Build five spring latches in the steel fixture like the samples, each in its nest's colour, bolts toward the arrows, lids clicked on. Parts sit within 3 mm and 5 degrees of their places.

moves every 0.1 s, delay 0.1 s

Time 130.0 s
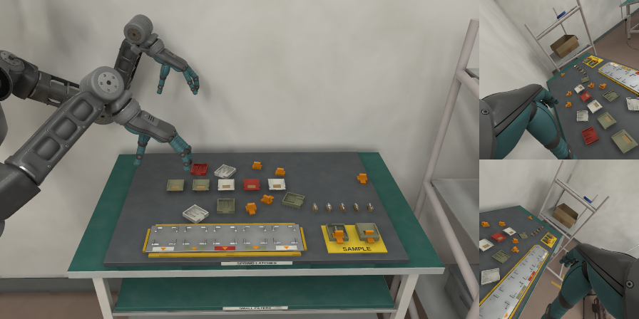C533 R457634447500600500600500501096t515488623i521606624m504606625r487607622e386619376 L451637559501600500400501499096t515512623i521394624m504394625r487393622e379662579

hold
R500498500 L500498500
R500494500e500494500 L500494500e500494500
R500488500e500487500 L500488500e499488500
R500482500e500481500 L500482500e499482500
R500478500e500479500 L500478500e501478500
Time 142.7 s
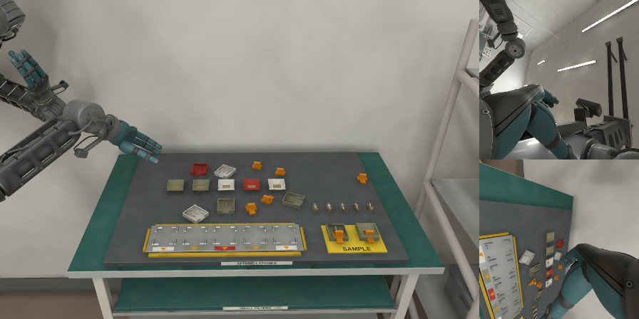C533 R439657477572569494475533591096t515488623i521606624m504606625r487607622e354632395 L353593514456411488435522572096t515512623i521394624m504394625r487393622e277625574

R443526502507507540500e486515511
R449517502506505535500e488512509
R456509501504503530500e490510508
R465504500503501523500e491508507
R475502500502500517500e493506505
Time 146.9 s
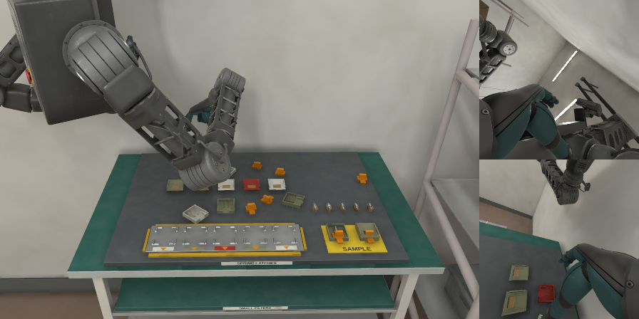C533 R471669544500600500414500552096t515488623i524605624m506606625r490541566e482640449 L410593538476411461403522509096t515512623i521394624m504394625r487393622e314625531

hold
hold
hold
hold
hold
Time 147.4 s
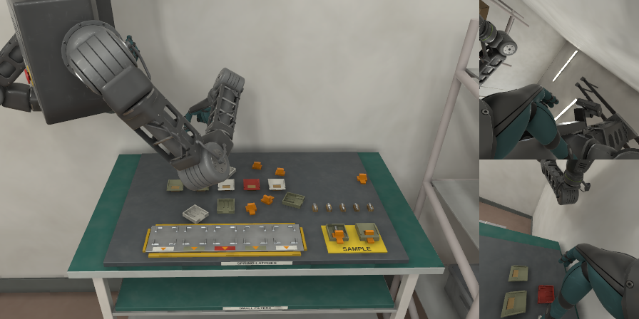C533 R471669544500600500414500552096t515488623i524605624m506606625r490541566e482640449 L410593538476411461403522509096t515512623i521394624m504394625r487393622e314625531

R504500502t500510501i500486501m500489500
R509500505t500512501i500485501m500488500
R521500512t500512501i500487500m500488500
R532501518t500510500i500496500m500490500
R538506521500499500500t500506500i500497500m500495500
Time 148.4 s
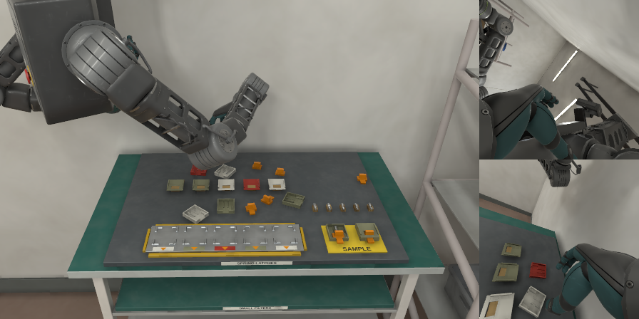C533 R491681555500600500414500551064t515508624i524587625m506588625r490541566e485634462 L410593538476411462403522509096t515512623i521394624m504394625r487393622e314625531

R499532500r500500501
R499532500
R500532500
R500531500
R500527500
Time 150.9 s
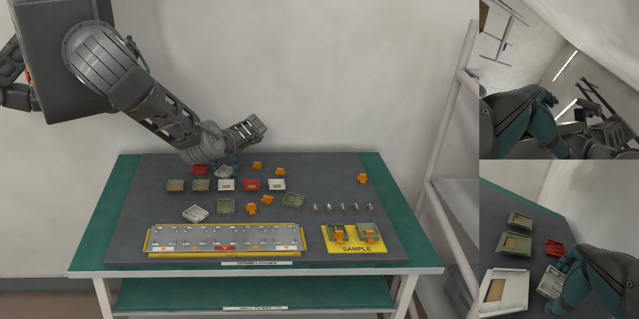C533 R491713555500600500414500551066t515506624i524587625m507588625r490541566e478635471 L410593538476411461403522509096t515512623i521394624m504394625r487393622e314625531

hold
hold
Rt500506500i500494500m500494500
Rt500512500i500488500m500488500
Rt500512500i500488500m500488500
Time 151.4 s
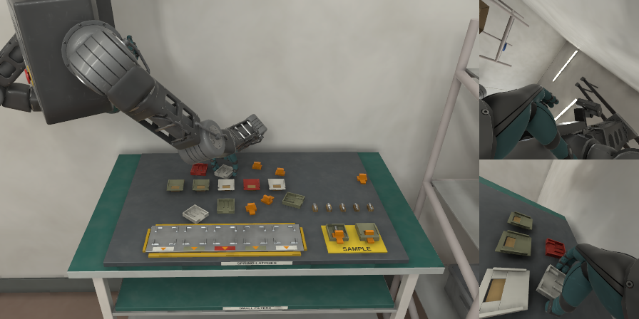C533 R491713555500600500414500551057t515511624i524582626m507583625r490541566e478635471 L410593538476411461403522509096t515512623i521394624m504394625r487393622e314625531

Rt500503500i500499500m500499500r500500499
Rt501509499i499499499m499499499r500500498
Rt501518498i499495499m499495498r500500497
Rt501520497i499491499m499492498r500500497
Rt501520497i499488499m500489498r500500497
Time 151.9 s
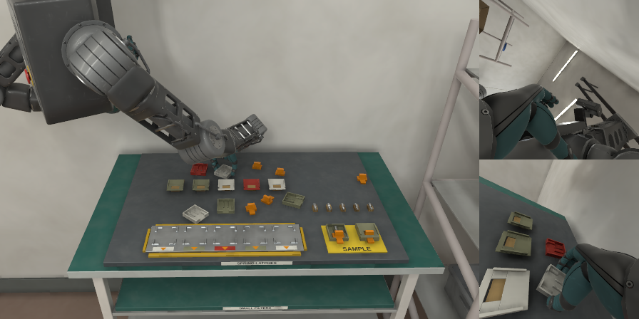C533 R491713555500600500414500551051t515515624i523581625m506581625r490541563e478635471 L410593538476411461403522509096t515512623i521394624m504394625r487393622e314625531

Ri499487499m500488498r500500497
R500497500t501520497r500500497
R500491499m500489498r500500497
R503481493500499500500
R509472485500497500500i500489499m500490498r500501497
R518471470499495500500
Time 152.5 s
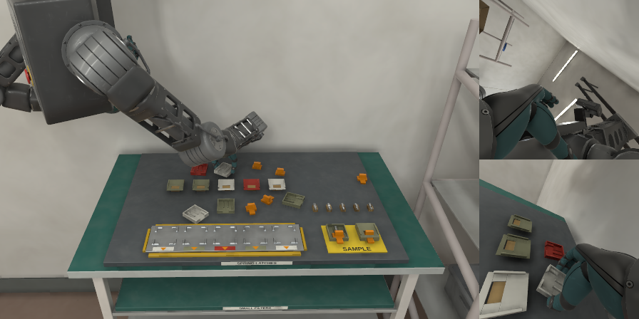C533 R491708554501600500413500550051t515514625i523580625m506580625r490541559e480636465 L410593538476411461403522509096t515512623i521394624m504394625r487393622e314625531

R524475457500492500500
R529485446500490501500r500501498
R531494442500489501500
R532499441500489500500
R532500440499489500500
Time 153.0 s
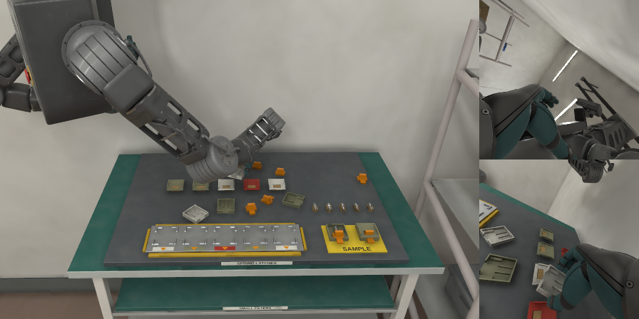C533 R506699528501600501406500535051t515514624i524580626m507580625r490542556e488635445 L410593538476411461403522509096t515512623i521394624m504394625r487393622e314625531

R532501440499489501500
R533500441500489501500
R533500440500489500500
R532501440500489500500
R531501441499489500500
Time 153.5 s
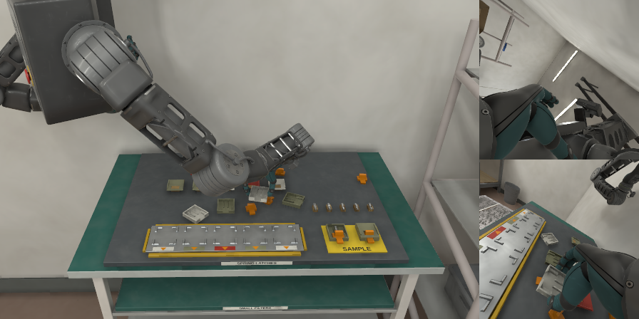C533 R523699497500600501401500516051t515514624i524580626m507580625r490542556e494630429 L410593538476411461403522509096t515512623i521394624m504394625r487393622e314625531

R530502444499489500500
R526506452500491500500
R520512462500493500500
R511516477
R505517491499498500500
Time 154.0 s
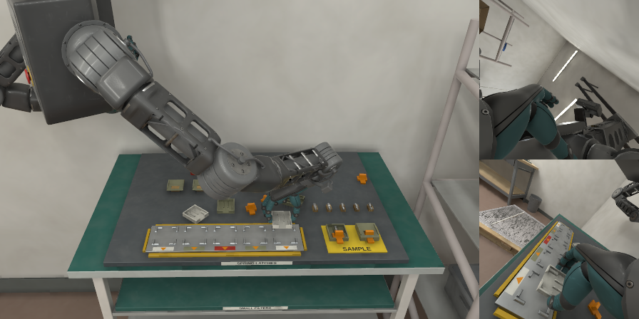C533 R536702471500600500400500499051t515514624i524579626m507580625r490542556e497625424 L410593538476411461403522509096t515512623i521394624m504394625r487393622e314625531

R501512499
R501506501
R501502499500500499500
hold
hold
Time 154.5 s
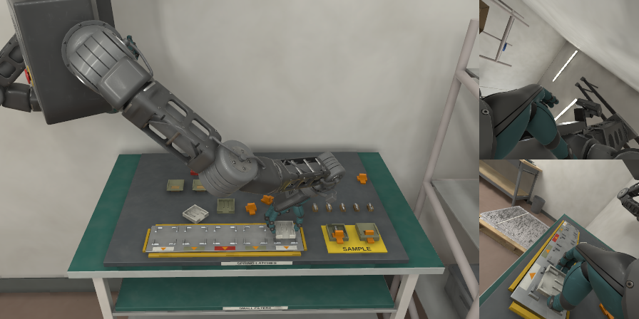C533 R537707470500600500400500498051t515514624i524579626m507580625r490542556e497626426 L410593538476411462403522509096t515512623i521394624m504394625r487393622e314625531

hold
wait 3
R500501501
R500502501499500500500
R500503501
R500505500
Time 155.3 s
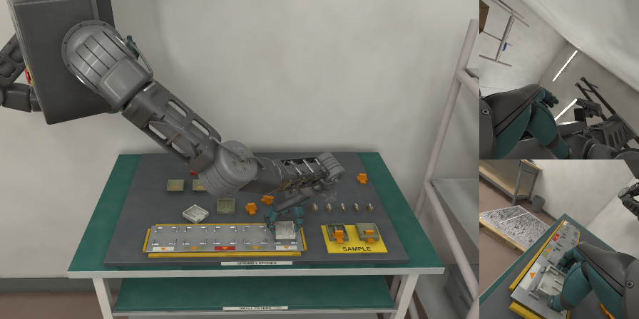C533 R537707470500600499400500498051t515514624i524579626m507580625r490542556e497626427 L410593538476411461403522509096t515512623i521394624m504394625r487393622e314625531

R500507500
R500507500
R500504500t502521496i498489498r500501500
R500502500
hold
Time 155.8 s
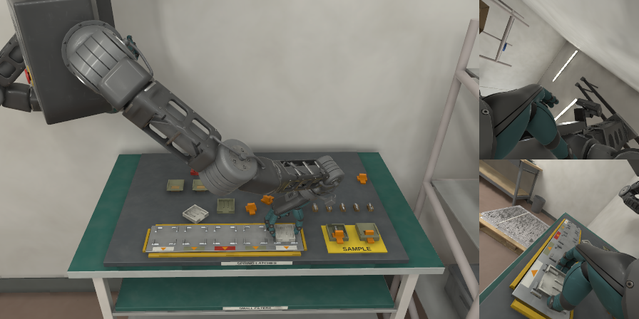C533 R537710470500600499400500498051t515514624i524579625m507580625r490543556e497627429 L410593538476411461403522509096t515512623i521394624m504394625r487393622e314625531

hold
hold
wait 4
Rt501511499i500494500m500495499
Rt500501500i500499500m500499500
Rt500498500i500502500m500502500
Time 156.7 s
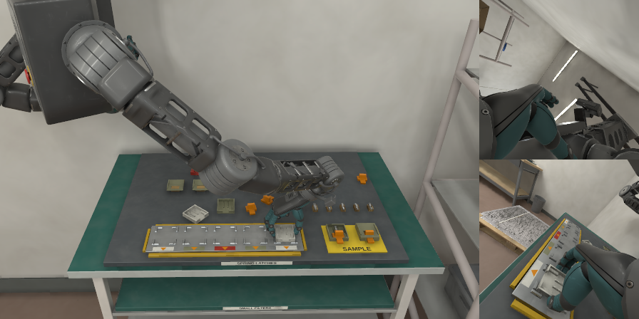C533 R537710471500600499400500498053t515513624i524580625m507580625r490543556e497627429 L410593538476411461403522509096t515512623i521394624m504394625r487393622e314625531

Rt500496500i500504500m500504500
Rt500492500i500508500m500508500r500499502
Ri500507500r500499505
Rt500496500i500504500m500504500r500499505
Rr500499505
R500498500t500501500r500499505
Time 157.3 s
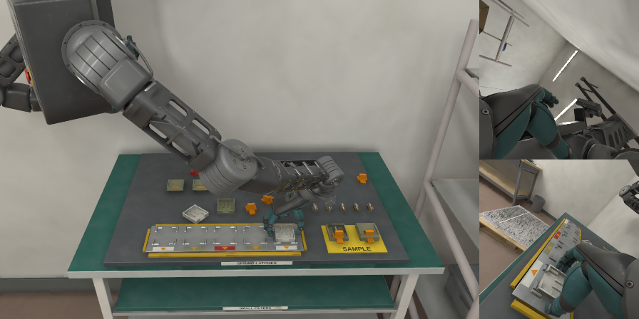C533 R537710470500600499400500498068t515505624i524588625m507588625r490542560e497627429 L410593538476411461403522509096t515512623i521394624m504394625r487393622e314625531

R500495500r500499504
R501488501499503500500r500499503
R501479504499507500500r500499502e503494488
R503476510500514499500
R506479518500524499500
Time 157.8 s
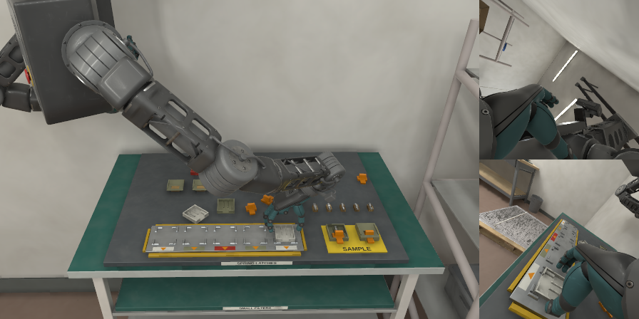C533 R538703472501600498400501505067t515506624i524588625m507588625r490540566e497625424 L410593538476411461403522509096t515512623i521394624m504394625r487393622e314625531

R507487526501533500500
R508494531501539500500
R508499531500542499500
R508500531500543499500
R508500532500542499500
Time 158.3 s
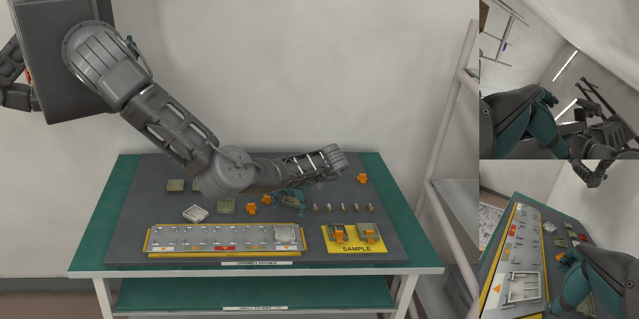C533 R542699486501600498424502565067t515506624i524588625m507588625r490540566e493629422 L410593538476411461403522509096t515512623i521394624m504394625r487393622e314625531

R509501532500542499500
R509501532501543499500
R509501531501543499500
R508501531500542499500
R508502531500540499500
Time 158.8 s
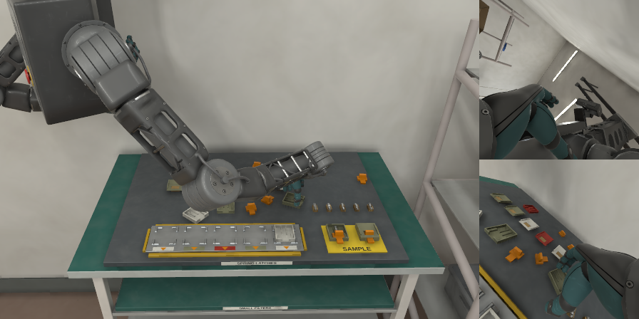C533 R546699503500600498492501600067t515506624i524588625m507588625r490540566e486635421 L410593538476411462403522509096t515512623i521394624m504394625r487393622e314625531

R507506527500534498500
R504513520500525499500
R503518512500516499500
R501519505500508499500
R500515501
